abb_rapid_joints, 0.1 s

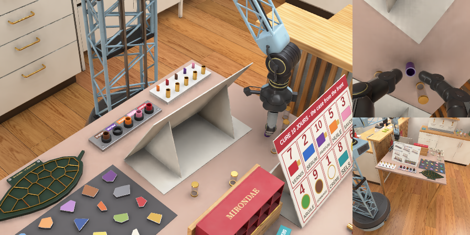R joints 23 75 23 74 -33 39 -114, 827 -109 902, -2 4 -100, -57 82 5, 29, tips 0 -29 175, 30 124 158, 0 24 177, -30 123 158. Torso joints 788. Base. Camera 1418 -1150 1982, -52 52 -68, 69 72 2
MoveAbsJ [22.6,75.1,22.9,73.7,-32.9,39.1,-113.9], vmax, fine, tool0;
g_MoveTo 29.3;
Set_thumb [0.0,-28.6,175.3];
Set_index [30.3,123.6,158.0];
Set_middle [0.0,23.9,176.9];
Set_ring [-30.3,123.4,158.2];
Set_torso [787.9];
Set_base [0.0,0.0,0.0];

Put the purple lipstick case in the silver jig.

MoveAbsJ [22.4,76.2,22.6,73.0,-33.1,38.5,-113.9], vmax, fine, tool0;
g_MoveTo 23.0;
Set_thumb [0.0,-22.8,176.3];
Set_index [30.3,125.6,156.9];
Set_middle [0.0,21.8,178.1];
Set_ring [-30.3,124.7,156.4];
